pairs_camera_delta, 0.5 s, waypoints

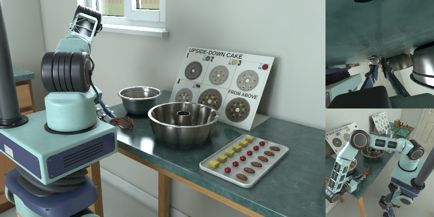R -212 39 1220, 68 59 -43, 67 -26 70, 14. Base. Camera 473, 0 -94 -34

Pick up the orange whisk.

position x=+1 y=-71 z=-22 rotation rx=+5.1 ry=-1.8 rz=+5.3 grip=-14 | base forward=+0 left=+0 turn_left=+0.0
